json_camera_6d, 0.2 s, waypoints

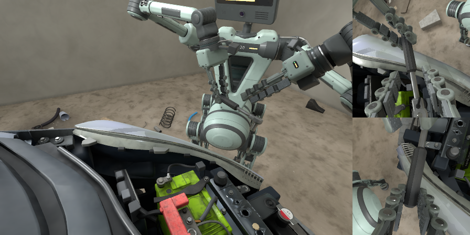R 150 -71 631, 28 89 36, -85 40 -34, 19. L 222 -62 549, -61 40 69, 77 9 63, 37. Camera 1265, 1 -82 -57
{"right": {"position": [0.150, -0.071, 0.631], "rotation": [0.445, 0.207, -0.871, -0.850, 0.405, -0.338], "gripper": 0.019}, "left": {"position": [0.222, -0.062, 0.549], "rotation": [-0.185, -0.913, 0.363, 0.774, 0.093, 0.626], "gripper": 0.037}}

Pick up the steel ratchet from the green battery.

{"right": {"position": [0.150, -0.072, 0.631], "rotation": [0.444, 0.202, -0.873, -0.849, 0.405, -0.338], "gripper": 0.000}, "left": {"position": [0.202, -0.050, 0.570], "rotation": [-0.193, -0.912, 0.361, 0.772, 0.087, 0.630], "gripper": 0.037}}
